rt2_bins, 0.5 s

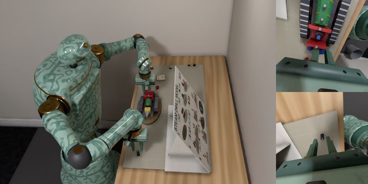R 467 -180 65, 0 -1 -100, -98 -18 0, 29. L 395 235 63, 0 0 -100, -98 -18 0, 18. Base. Camera 835 -980 1152, -29 71 -64, 95 30 -10

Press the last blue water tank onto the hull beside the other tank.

0 128 128 128 128 128 128 185 128 128 118 128 128 128 255 128 128 128
